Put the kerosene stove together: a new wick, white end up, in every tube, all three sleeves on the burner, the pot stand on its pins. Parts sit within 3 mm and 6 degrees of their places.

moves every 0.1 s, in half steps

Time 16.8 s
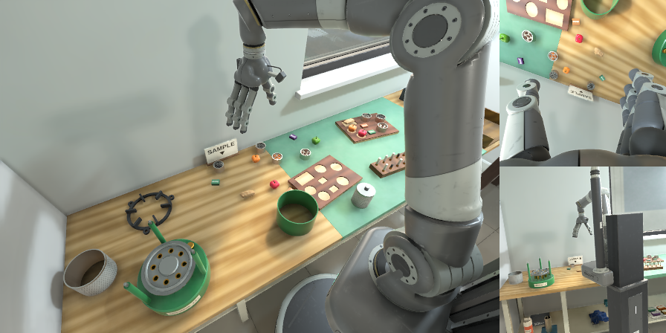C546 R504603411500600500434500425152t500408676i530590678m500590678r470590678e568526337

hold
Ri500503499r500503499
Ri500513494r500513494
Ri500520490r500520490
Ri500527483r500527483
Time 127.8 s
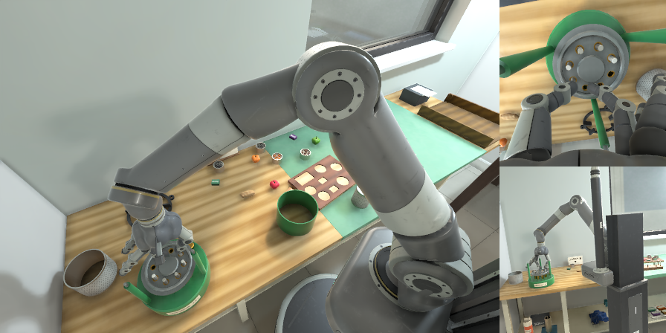C546 R441657318495600499405495470016t500479675i530622659m500518678r470621660e529537322

R498510499
Rr500503498
Rr500505496
R498508499t500500501r500504496
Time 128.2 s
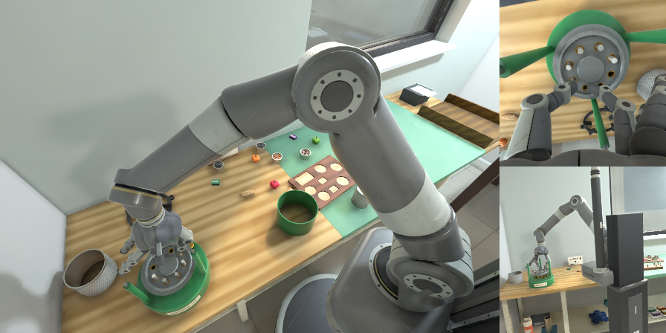C546 R441657318496600499405496470016t500479675i530623658m500518678r470623658e529538322

R498492499r500501499
R500470500
R505436507t500501500
R513410515i500501499
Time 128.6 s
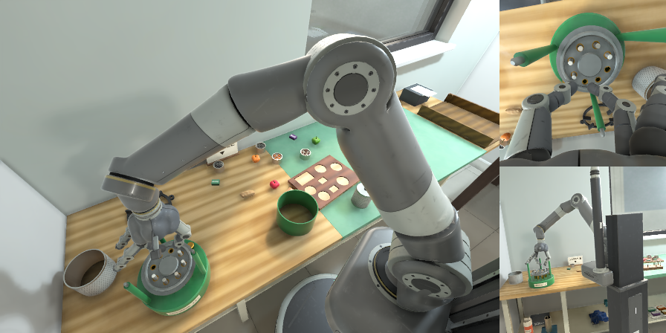C546 R442647319495600499405495470017t500479676i530623658m500518678r470623658e533535321

R525406530r500501499
R538416545
R552434561i500501499
R562454573
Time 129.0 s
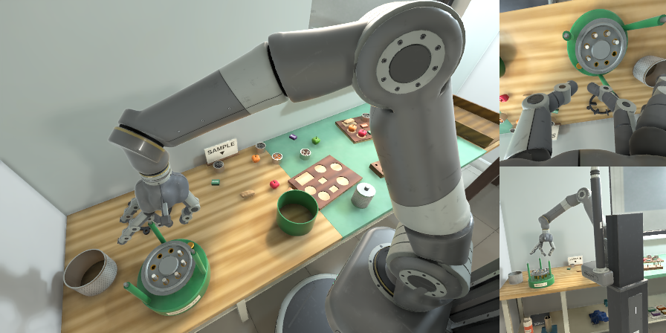C546 R451630330494600499405494470016t500479676i530624657m500518678r470624657e545527320

R570474579
R574490581499504497500
R577498580
R578500578501504498500
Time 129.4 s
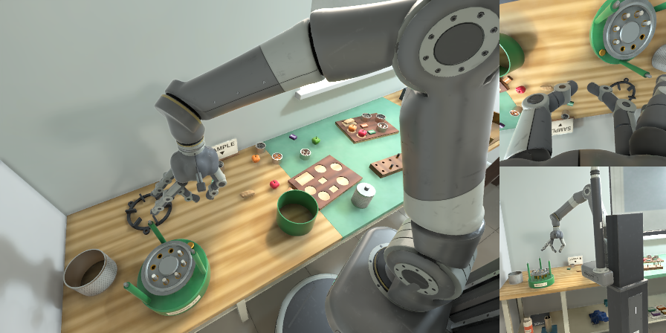C546 R467628347495600498404494472016t500479676i530624657m500518678r470624657e557522319

R580500577501506498500
R581500575501508498500
R582500574501508498500
R583500572501508498500
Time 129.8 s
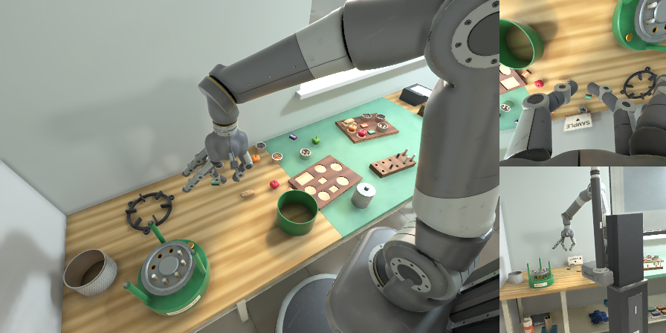C546 R485628364495600499403495477016t500479676i530624657m500518678r470624657e566519318

R585500568499508497500
R587500567499510497500
R588500565501510498500
R589500564501508498500
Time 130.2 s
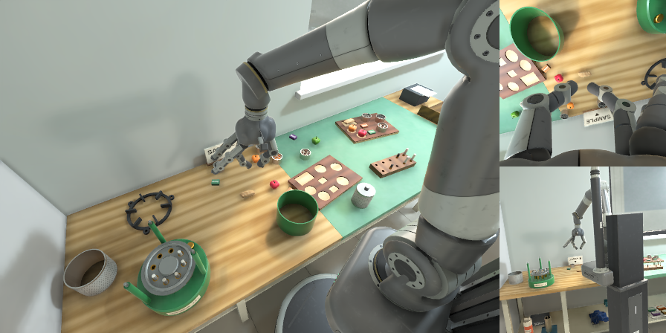C546 R505628378496600499401495484016t500479676i530624657m500518678r470624657e572518316

R590500562501508498500
R593500561501508498500
R594500557499508497500
R595500556499508497500
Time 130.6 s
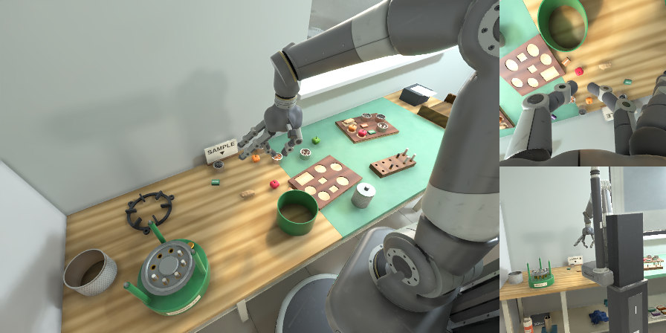C546 R525628392496600499401496490016t500479676i530624657m500518678r470624657e576517317

R595500556501510498500
R595500551501510498500
R597500548501508498500
R600502547501508498500
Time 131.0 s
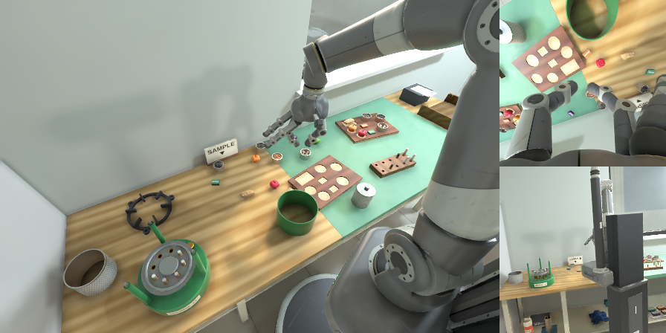C546 R547628403497600499400496497016t500479676i530624657m500518678r470624657e579518318

R601500545501508498500
R602500541501508498500
R601500539499508497500e522504520
R602500537499510497500e524506523
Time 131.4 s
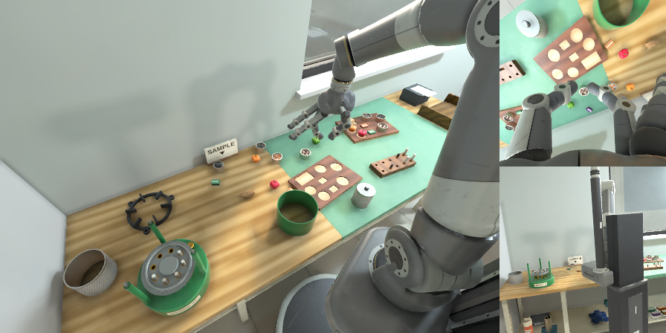C546 R569628412497600499400497503016t500479676i530624657m500518678r470624657e583518322

R604500538501510498500
R604500533501508498500
R604500529501508498500
R607500528502508496500
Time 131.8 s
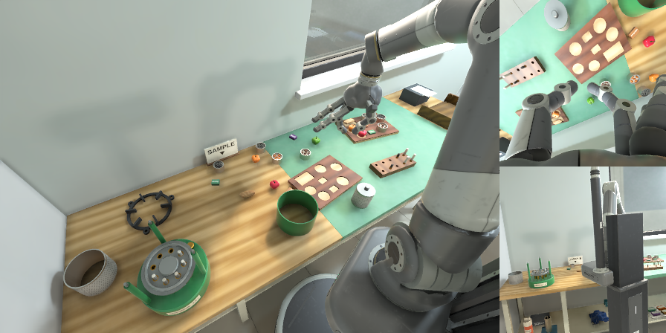C546 R593628419498600500400498509016t500479676i530624657m500518678r470624657e588520328

R608500526502508496500
R607500523501508498500
R608500521501508498500
R608500520499508497500
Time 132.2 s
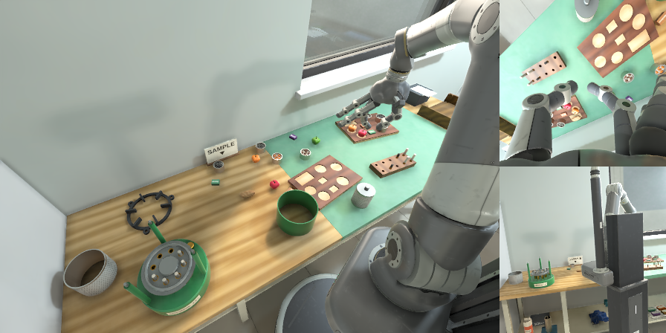C546 R617628424499600500401499515016t500479676i530624657m500518678r470624657e594523334

R607500517499510497500
R607500514501508498500
R609502513501506498500
R608506511501506498500
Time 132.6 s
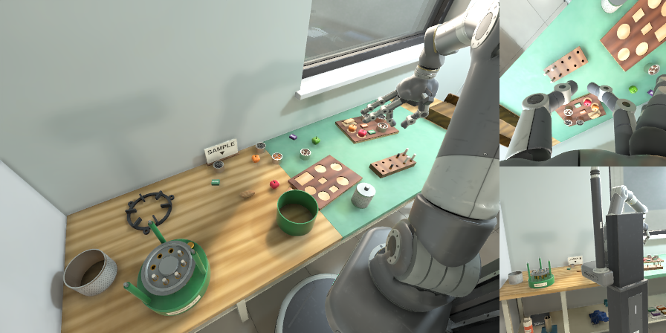C546 R641628427500600499402500521016t500479676i530624657m500518678r470624657e601527341

R605520509501506498500
R598538505
R583562503501502498500
R568582502501502498500
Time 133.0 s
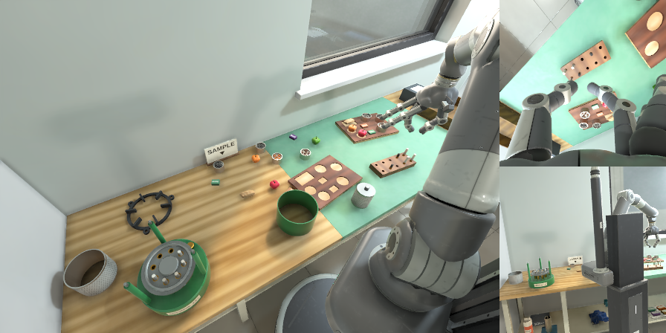C546 R661639428500600499403500524016t500479676i530624657m500518678r470624657e611535349

R548596501
R533602501
R518598500
R509588500
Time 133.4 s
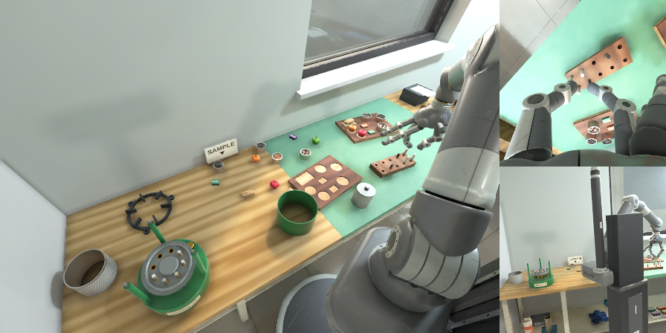C546 R668660429500600499403500524016t500479676i530624657m500518678r470624657e618543357

R502564501
R497538501
R498516499
R498504499
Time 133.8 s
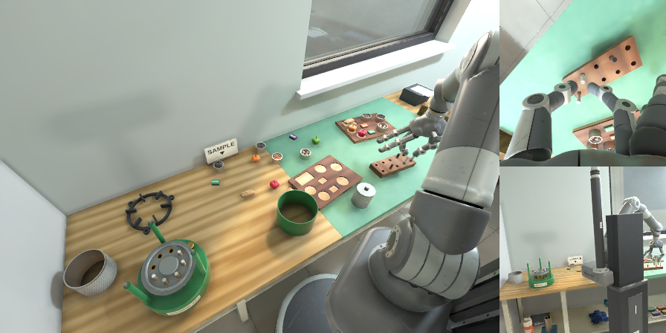C546 R668668429500600499403500524016t500479676i530624657m500518678r470624657e620547359

hold
hold
hold
R501514498
R501528498
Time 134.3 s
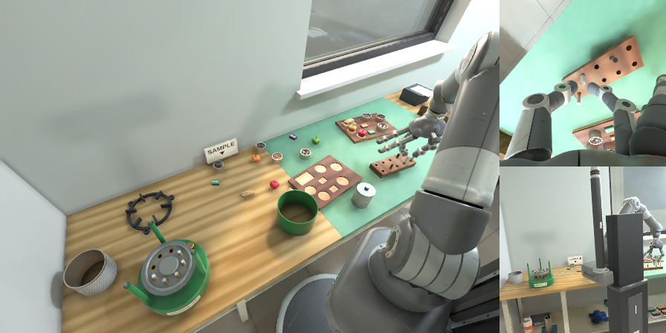C546 R668670428500600500403501524016t500479676i530624657m500518678r470624657e620547360

R500530500
R500522500
hold
hold
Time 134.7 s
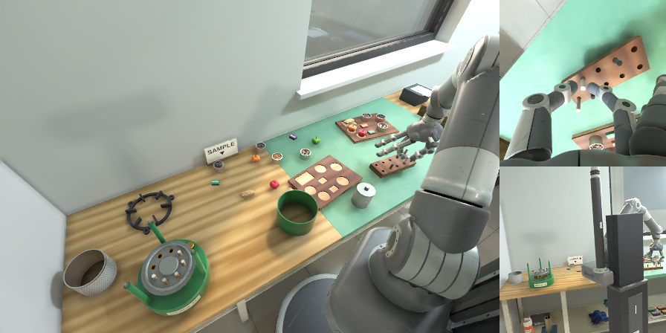C546 R668674429500600500403501524016t500479676i530624657m500518678r470624657e621549361

hold
R498500499
Rt500505499m500496500
R500500500501502503500t500506499
Rt500506500m500495500
R502500501t500505500m500495500
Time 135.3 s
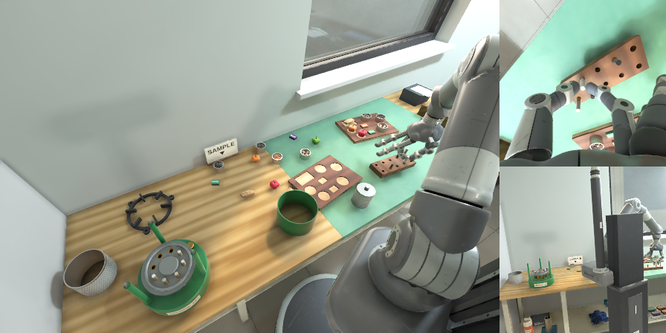C546 R668674429499600500403499525008t500483676i530624657m500515678r470624657e622549361

Rt500504500m500495500
R500500500501500503500t500503498i500499501m500494497r500499501
R501498498t500507496i500493506m500488494r500493506
R501486498t500510495m500483492
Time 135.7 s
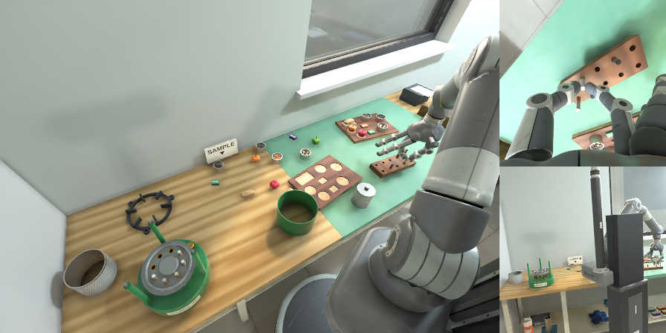C546 R668674429498600500403498525005t500485675i530623659m500513678r470623659e623550361

R499474502i500492506r500492506
R500464500t500510496i500492506r500492506
R498456499i500492506r500492506
R496436500i500492505r500492505
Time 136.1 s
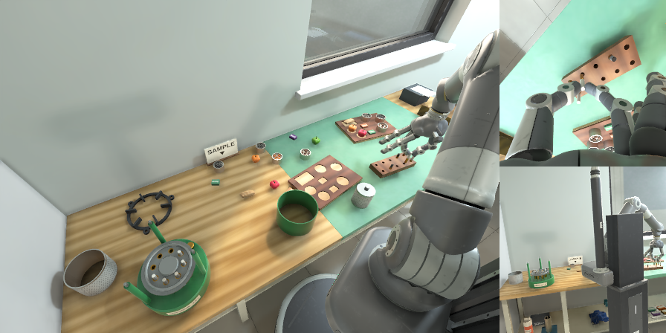C546 R668666429498600501403498525004t500485675i530613666m500513677r470613666e621546358

R491418500i500492505r500492505
R481404497i500492505r500492505
R468400498i500492505r500492505
R448408497498498499500i500492504r500492504
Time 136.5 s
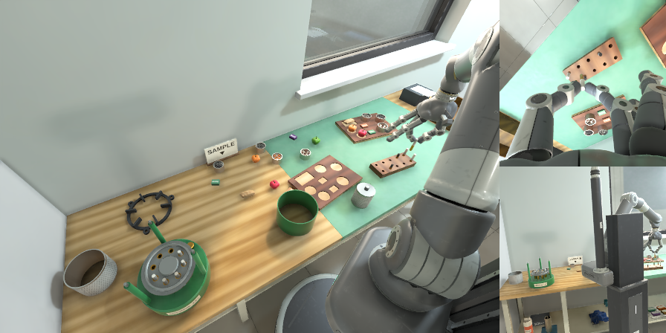C546 R664646428498600501403498525004t500485675i530603673m500513677r470603673e616538351

R429420494
R411442490499496502500
R401464489499496502500i500497501r500497501
R394484488497494501500
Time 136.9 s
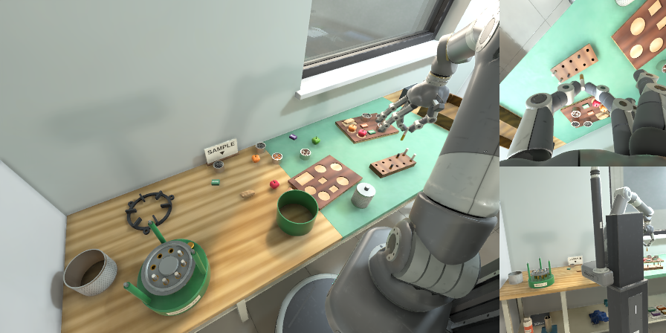C546 R645633426498600501403498522004t500485675i530597675m500513677r470597675e605529343

R391496487497492501500
R390500484500492500500
R392500480500490500500
R392498479499490502500
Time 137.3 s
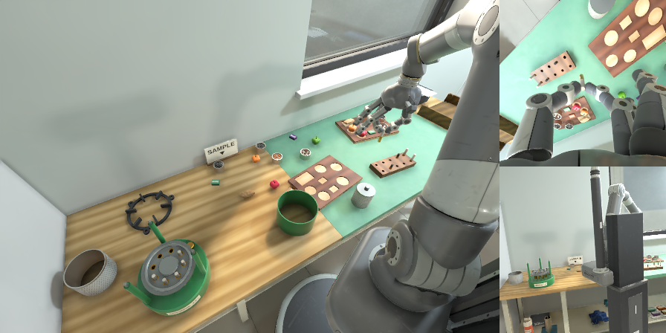C546 R621632423499600501401499516004t500485675i530595676m500513677r470595676e596524336

R392500479499490502500
R393500477499488502500
R392500474499488502500
R393500472499488502500
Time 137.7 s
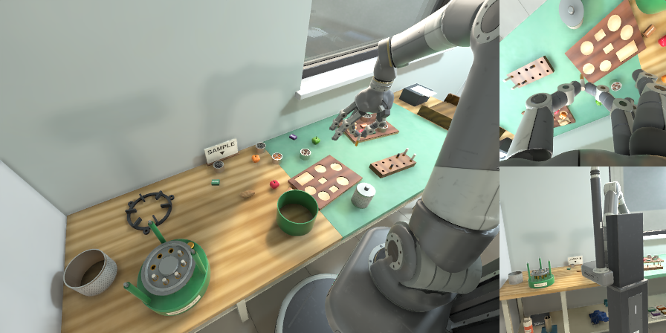C546 R598632418498600500400498508004t500485675i530595676m500513677r470595676e590521329

R394500470500488500500
R395498469500488500500
R396498467499488502500
R397500465499488502500
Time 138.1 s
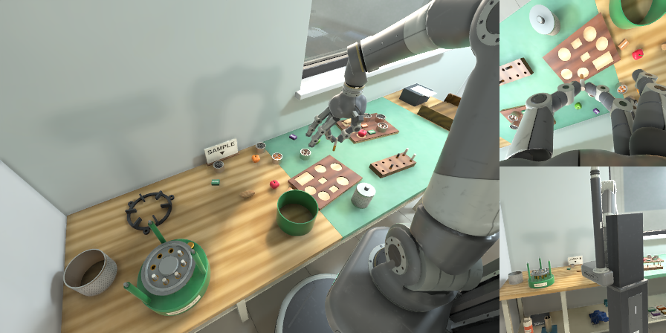C546 R574632411499600500400499498004t500485675i530595676m500513677r470595676e585519323

R398500463499488502500
R398500459499488502500
R399500457499490502500
R400500458500490500500
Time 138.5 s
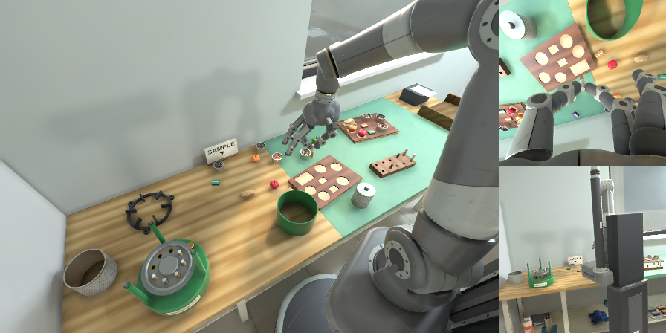C546 R552632402498600500401498490004t500485675i530595676m500513677r470595676e581518319

R401500456500488500500
R400500453499488502500
R401500452499488502500
R404500451499488502500
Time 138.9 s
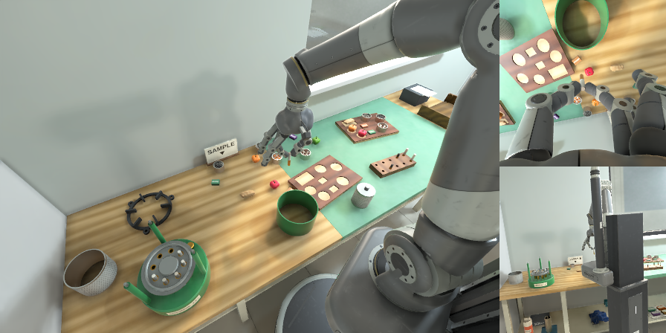C546 R530632392498600500402498481004t500485675i530595676m500513677r470595676e577517318

R405500449499488502500
R405498444499488502500
R406500443499488502500
R408500442500488500500
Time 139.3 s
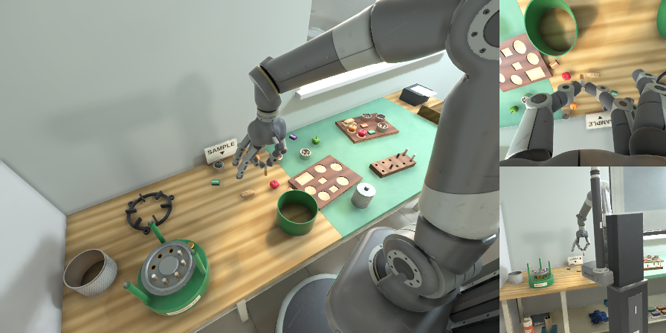C546 R509632380498600499404498472004t500485675i530595676m500513677r470595676e572518318

R408500442500488500500
R409500440499490502500
R410500438499490502500
R411500436499488502500e470510516
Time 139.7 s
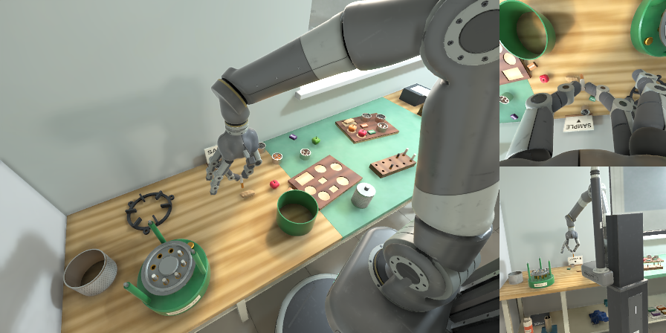C546 R489632366499600499407498464004t500485675i530595676m500513677r470595676e565520320

R412500435499488502500
R414500434499490502500
R415500432501490503500
R417500428502492501500
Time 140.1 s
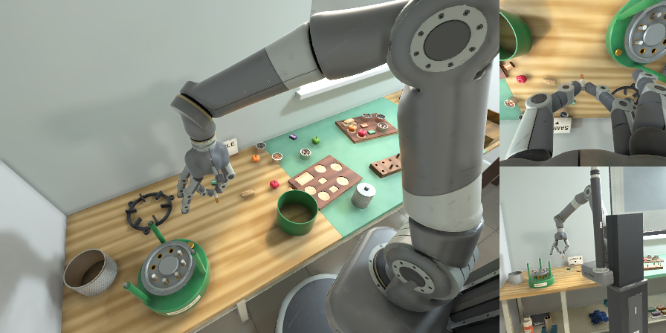C546 R469632352498600499410498457004t500485675i530595676m500513677r470595676e556523323

R417500428500494500500
R417502428499494502500
R420506427
R425516425499498502500
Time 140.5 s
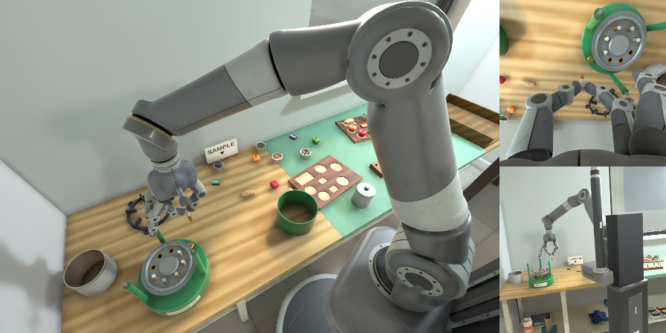C546 R451633336499600499412498453004t500485675i530595676m500513677r470595676e544529324

R428530429
R441548442
R459560460
R481550480
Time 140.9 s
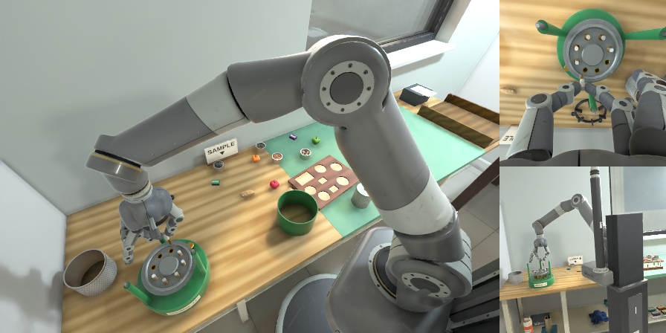C546 R438643322499600499412498453004t500485675i530595676m500513677r470595676e531536323

R494532495
R502516501
R502506501
hold
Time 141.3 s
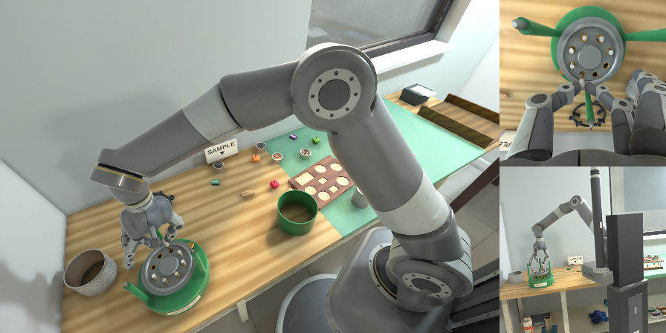C546 R437647322498600499412498453004t500485675i530595676m500513677r470595676e529538323

hold
hold
R502504501500498504500t500517493i500502499m500474487r500502499
R503510499499498506500t500525487m500462477
